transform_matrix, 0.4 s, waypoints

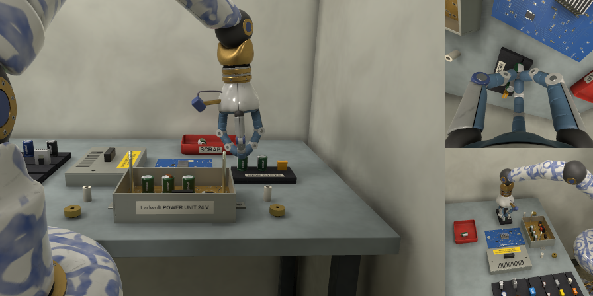R 610 -119 53, 2 -9 -100, 98 22 1, 5, tips 0 -13 143, 8 5 141, -9 5 141. Base. Camera -151 -278 274, 93 25 -26, 26 -97 2
matrix: -0.217 0.976 0.025 0.610 0.972 0.218 -0.087 -0.119 -0.090 0.005 -0.996 0.053; gripper: 0.005; thumb: 0.000 -0.013 0.143; index: 0.008 0.005 0.141; middle: -0.009 0.005 0.141
base: 0.000 0.000 0.000

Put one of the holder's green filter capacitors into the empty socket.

matrix: -0.217 0.976 0.025 0.610 0.972 0.218 -0.087 -0.119 -0.091 0.006 -0.996 0.046; gripper: 0.033; thumb: 0.000 -0.022 0.147; index: 0.024 0.013 0.148; middle: -0.022 0.013 0.148
